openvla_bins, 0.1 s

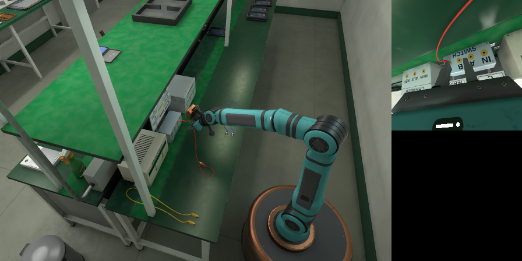R -26 -26 1476, -56 22 80, -53 64 -55, 30. Camera 1177, -3 -66 -75

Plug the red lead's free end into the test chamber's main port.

131 137 121 129 133 134 70
